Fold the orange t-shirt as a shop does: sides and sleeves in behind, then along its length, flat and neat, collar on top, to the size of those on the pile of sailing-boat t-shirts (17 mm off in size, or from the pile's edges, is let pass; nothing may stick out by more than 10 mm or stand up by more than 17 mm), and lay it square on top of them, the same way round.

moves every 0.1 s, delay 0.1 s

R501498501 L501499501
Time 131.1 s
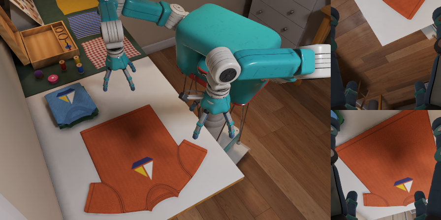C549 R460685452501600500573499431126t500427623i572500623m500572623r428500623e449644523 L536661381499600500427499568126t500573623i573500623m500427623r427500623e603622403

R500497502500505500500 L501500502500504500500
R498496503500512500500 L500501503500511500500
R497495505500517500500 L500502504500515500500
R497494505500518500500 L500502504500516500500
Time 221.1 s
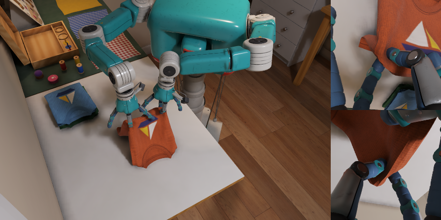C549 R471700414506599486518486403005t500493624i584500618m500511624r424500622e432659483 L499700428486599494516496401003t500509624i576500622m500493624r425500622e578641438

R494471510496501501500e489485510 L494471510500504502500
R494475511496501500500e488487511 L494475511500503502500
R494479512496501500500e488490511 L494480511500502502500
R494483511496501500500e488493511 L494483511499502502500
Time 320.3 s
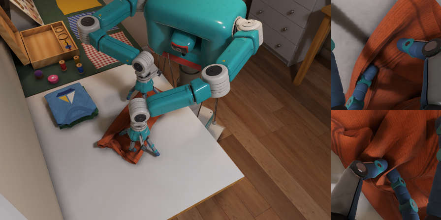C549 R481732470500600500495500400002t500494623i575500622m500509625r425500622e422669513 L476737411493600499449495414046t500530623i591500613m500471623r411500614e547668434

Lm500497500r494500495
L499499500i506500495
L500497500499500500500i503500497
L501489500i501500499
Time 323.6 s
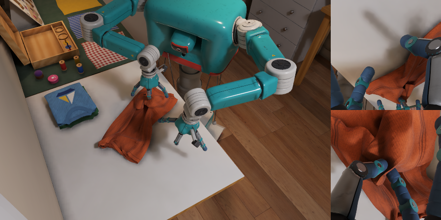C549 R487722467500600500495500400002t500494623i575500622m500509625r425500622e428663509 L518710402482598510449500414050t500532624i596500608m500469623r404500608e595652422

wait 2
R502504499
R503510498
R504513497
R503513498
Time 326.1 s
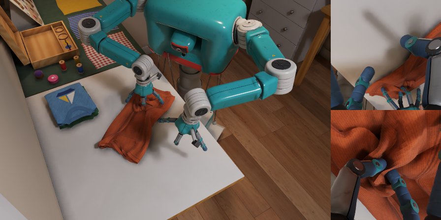C549 R481735468500600500495500400007t500489623i582500618m500510623r417500618e423671512 L518710402482598510449500414050t500532624i596500608m500469623r404500608e595652422

Rt500492500i509500493m500511500r492500493
Ri504500497
hold
R501498501i502500498
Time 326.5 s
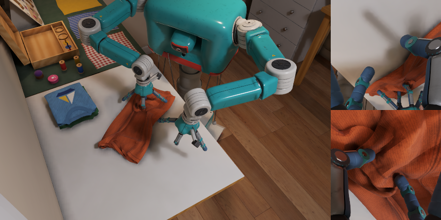C549 R481735468500600500495500400040t500473623i596500609m500526623r406500610e423671512 L518710402482598510449500414050t500532624i596500608m500469623r404500608e595652422

hold
R501498500
hold
hold
hold
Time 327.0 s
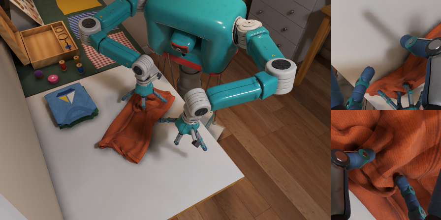C549 R481735468500600500495500400041t500473623i595500610m500527623r404500608e423671512 L518710402482598510449500414050t500532624i596500608m500469623r404500608e595652422

R501493501
R500482501
R498475501
R497473501
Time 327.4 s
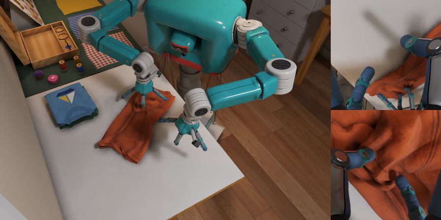C549 R481730468500600500495500400041t500473623i595500610m500527623r404500608e423669512 L518710402482598510449500414050t500532624i596500608m500469623r404500608e595652422

R490476499500498500500 L500498505500503500500t500499500
R478480496499493499500 L498498513499507500500
R468483494499491498500t500499500m500501500 L497498520497510500500
R464484493499490498500 L496497523497512499500
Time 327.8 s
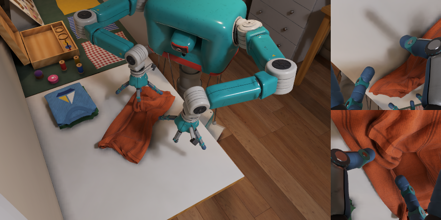C549 R474721467501600499501499400041t500473623i595500610m500527623r404500608e420664515 L517710405483598510443499418049t500531624i596500608m500469623r404500608e595652422

R465484493499490498500t500498500e485491517 L497497522497512499500t500499500m500501500e497494501
R465484493499490499500t500499500m500501500 L497497521497511500500e498494501
R465483493498490499500t500499500m500501500 L497497522497511500500e499495501
R466483493498490498500m500501500 L497498522498511499500
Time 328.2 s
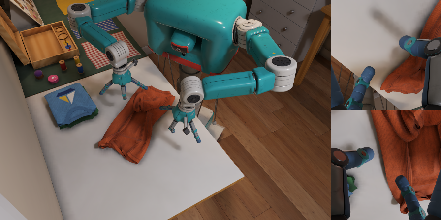C549 R458715463504600497516497401043t500472623i595500610m500528623r404500608e413660522 L516709415485599508430495429048t500531624i596500608m500469623r404500608e594650422

R465483493499490498500t500499500m500502500 L497498522498512499500t500499500m500501500
R465485493499490499500 L496497521497511500500
R473487495499492499500m500501500 L497497517498509500500
R488493498499496500500
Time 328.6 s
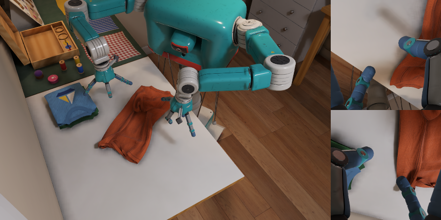C549 R443708460507600496530494405046t500471623i595500610m500530623r404500608e409658528 L514708423487599507419494442046t500530623i596500608m500470623r404500608e593649423

Rr500500501
hold
R501498501500500500500 L501499501
hold
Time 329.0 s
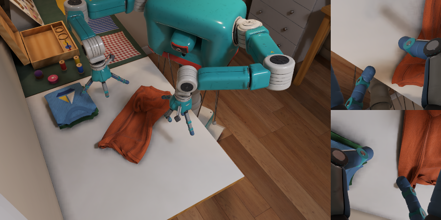C549 R441708460507600495532493406046t500471623i595500609m500530623r403500608e408658529 L514708424488599507418494444046t500530623i596500608m500470623r404500608e592648423

hold
R501502491499494502500 L490501512499506500500m500501500
R502505481499488504500 L480503524498512499500t500498500
R502506477499486505500 L476504529497514499500t500499500
R501505477498486506500r500500499 L477504528497514500500t500498500m500501500
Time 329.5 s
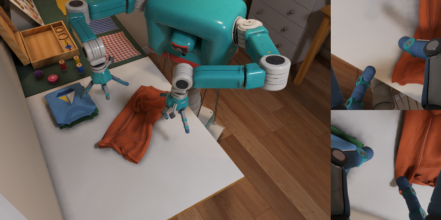C549 R442709456505600495541494409046t500471623i595500609m500530623r404500609e411659525 L510709429489599507413494451045t500529623i596500608m500471623r404500608e587649423

R502505477498485506500 L477504529498515500500m500502500
R502505477498485505500r499500499 L476504529498515500500m500501500
R501506476498486505500 L476504528498514499500t500499500m500502500
R501506476498486506500 L476505528498514499500t500499500
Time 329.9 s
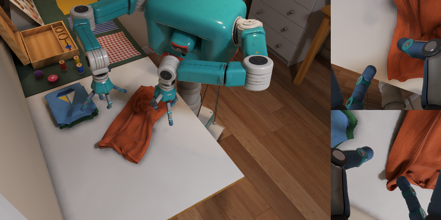C549 R442712445498600493560496420046t500471623i595500609m500530623r404500609e418660517 L499712441491599505404493472042t500527623i596500608m500472623r404500608e574650424

R502508474497487505500 L475508530498513499500
R501510471496488505500 L473511530498512499500t500499500m500501500
R501511469495489505500 L471512531498512499500m500501500
R501511469495489505500 L471512531498511499500t500499500
